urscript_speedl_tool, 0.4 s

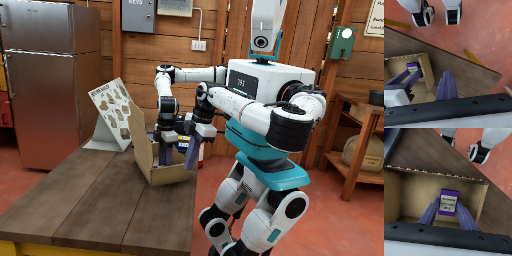R -69 512 937, 1 100 0, 45 0 -89, 51. L 22 420 797, -17 98 3, 44 10 -89, 0. Base. Camera 541, 3 34 94, 100 -8 0

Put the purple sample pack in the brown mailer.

speedl(in_tool([0.001, 0.001, 0.027, 0.00, 0.00, 0.00]), a=5) # right
rq_move(127) # right
speedl(in_tool([0.000, 0.000, 0.000, 0.00, 0.00, 0.00]), a=5) # left
rq_move(255) # left
set_base([0.000, 0.000, 0.000])
